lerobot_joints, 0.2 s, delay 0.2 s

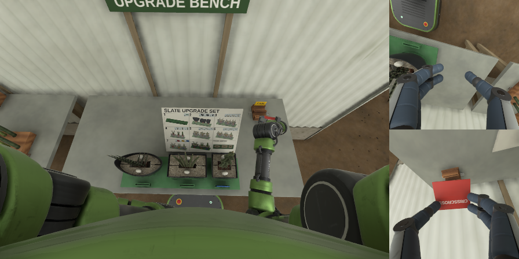R joints 11 -12 109 -48 -62 -65, 519 -380 225, 68 -15 -72, 18 98 -4, 50, tips 0 -34 145, 12 33 147, -12 33 147. L joints 79 -24 136 -6 -72 -156, 146 503 269, 16 2 -99, -17 99 -1, 40, tips 0 29 146, 12 -28 146, -12 -28 147. Torso joints 811. Base. Camera 93 1 995, 43 1 -90, 2 -100 0
{"right_j1.pos": 10.6, "right_j2.pos": -11.8, "right_j3.pos": 108.9, "right_j4.pos": -48.0, "right_j5.pos": -62.3, "right_j6.pos": -64.9, "right_grip.pos": 40, "right_thumb_x.pos": 0.0, "right_thumb_y.pos": -34.4, "right_thumb_z.pos": 145.2, "right_index_x.pos": 11.5, "right_index_y.pos": 33.0, "right_index_z.pos": 146.9, "right_middle_x.pos": -11.5, "right_middle_y.pos": 32.9, "right_middle_z.pos": 146.7, "left_j1.pos": 78.9, "left_j2.pos": -24.2, "left_j3.pos": 136.3, "left_j4.pos": -6.5, "left_j5.pos": -72.2, "left_j6.pos": -155.9, "left_grip.pos": 32, "left_thumb_x.pos": 0.0, "left_thumb_y.pos": 29.3, "left_thumb_z.pos": 145.5, "left_index_x.pos": 11.5, "left_index_y.pos": -28.1, "left_index_z.pos": 146.4, "left_middle_x.pos": -11.5, "left_middle_y.pos": -28.0, "left_middle_z.pos": 146.8, "t1.pos": 811.2, "forward.pos": 0.0, "left.pos": 0.0, "turn_left.pos": 0.0}

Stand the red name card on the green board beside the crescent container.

{"right_j1.pos": -6.8, "right_j2.pos": -16.2, "right_j3.pos": 124.3, "right_j4.pos": -58.1, "right_j5.pos": -76.2, "right_j6.pos": -51.0, "right_grip.pos": 28, "right_thumb_x.pos": 0.0, "right_thumb_y.pos": -29.4, "right_thumb_z.pos": 144.3, "right_index_x.pos": 11.5, "right_index_y.pos": 28.9, "right_index_z.pos": 146.3, "right_middle_x.pos": -11.5, "right_middle_y.pos": 28.3, "right_middle_z.pos": 146.4, "left_j1.pos": 79.0, "left_j2.pos": -24.2, "left_j3.pos": 136.3, "left_j4.pos": -6.4, "left_j5.pos": -72.3, "left_j6.pos": -155.9, "left_grip.pos": 32, "left_thumb_x.pos": 0.0, "left_thumb_y.pos": 28.4, "left_thumb_z.pos": 145.6, "left_index_x.pos": 11.5, "left_index_y.pos": -29.0, "left_index_z.pos": 146.4, "left_middle_x.pos": -11.5, "left_middle_y.pos": -28.9, "left_middle_z.pos": 146.7, "t1.pos": 811.2, "forward.pos": -0.1, "left.pos": 0.2, "turn_left.pos": 0.0}
